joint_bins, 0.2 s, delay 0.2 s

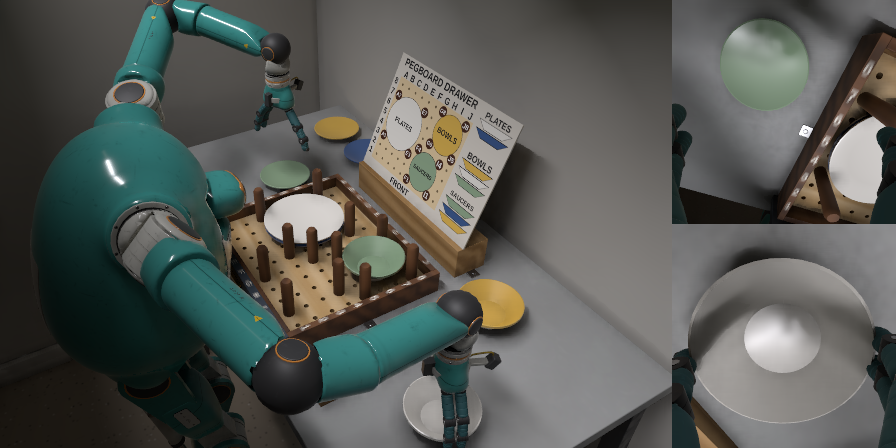R joints 51 88 -52 94 -88 79 -59, 418 -477 44, -2 0 -100, -20 -98 1, 126, tips 0 -78 144, 12 72 146, -12 71 145. L joints 102 93 -91 122 -76 80 -15, 367 326 164, 0 1 -100, 47 -88 -1, 126, tips 0 83 141, 12 -82 142, -12 -82 142. Torso joints 482. Base. Camera 32 -1028 974, 26 74 -62, 94 -34 -2

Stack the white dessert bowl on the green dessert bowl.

132 131 130 130 131 134 129 237 128 128 128 128 128 128 128 128 128 128 128 128 128 128 128 128 255 128 128 128 128 128 128 128 128 128 128 128 128 128
